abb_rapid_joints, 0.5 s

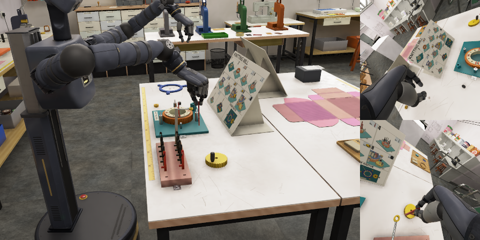R joints 121 49 -115 103 72 -66 68, 608 -251 211, 6 -2 -100, 98 -17 6, 0, tips 15 38 125, 17 52 126, 6 45 64, -10 42 58, -22 42 52. L joints 103 68 -71 89 96 -84 -1, 546 375 317, 0 0 -100, -91 42 0, 5, tips 16 -32 124, 16 -61 125, 6 -44 74, -9 -40 65, -21 -39 59. Torso joints 630. Base. Camera 597 -1322 629, -5 91 -41, 100 4 -3
T_ROB_R: MoveAbsJ [120.8,49.1,-115.3,102.7,71.7,-66.2,67.9], vmax, fine, tool0;
T_ROB_R: g_MoveTo 0.0;
T_ROB_R: Set_thumb [15.1,38.3,124.7];
T_ROB_R: Set_index [17.5,52.2,125.9];
T_ROB_R: Set_middle [6.1,44.9,64.4];
T_ROB_R: Set_ring [-9.8,41.8,57.6];
T_ROB_R: Set_little [-21.6,41.6,52.1];
T_ROB_L: MoveAbsJ [103.0,67.6,-70.6,89.4,95.8,-84.2,-0.6], vmax, fine, tool0;
T_ROB_L: g_MoveTo 5.3;
T_ROB_L: Set_thumb [15.6,-32.0,124.0];
T_ROB_L: Set_index [15.8,-61.0,125.4];
T_ROB_L: Set_middle [5.8,-43.6,74.2];
T_ROB_L: Set_ring [-9.4,-39.8,65.4];
T_ROB_L: Set_little [-21.4,-38.7,59.3];
Set_torso [630.2];
Set_base [0.0,0.0,0.0];

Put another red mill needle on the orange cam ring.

T_ROB_R: MoveAbsJ [115.8,44.3,-108.9,101.9,86.9,-49.4,32.2], vmax, fine, tool0;
T_ROB_R: Set_thumb [17.8,49.1,121.7];
T_ROB_R: Set_index [18.5,43.1,122.8];
T_ROB_R: Set_middle [6.1,45.0,64.4];
T_ROB_R: Set_ring [-10.6,42.6,57.6];
T_ROB_R: Set_little [-20.9,40.8,52.6];
T_ROB_L: g_MoveTo 4.9;
T_ROB_L: Set_thumb [15.5,-31.9,124.0];
T_ROB_L: Set_index [15.6,-61.1,124.8];
T_ROB_L: Set_middle [5.7,-43.7,74.3];
T_ROB_L: Set_ring [-9.4,-39.8,65.5];
T_ROB_L: Set_little [-20.9,-38.7,59.1];
